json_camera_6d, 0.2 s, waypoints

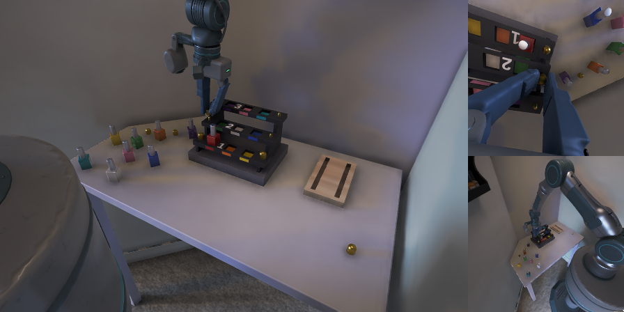R -75 -131 770, -7 78 62, -87 -35 35, 14. Camera 475, -1 -81 -59
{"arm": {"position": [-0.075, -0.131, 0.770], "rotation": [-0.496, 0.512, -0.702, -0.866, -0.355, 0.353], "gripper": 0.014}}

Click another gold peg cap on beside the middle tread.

{"arm": {"position": [-0.073, -0.126, 0.773], "rotation": [-0.495, 0.512, -0.702, -0.866, -0.354, 0.353], "gripper": 0.000}}
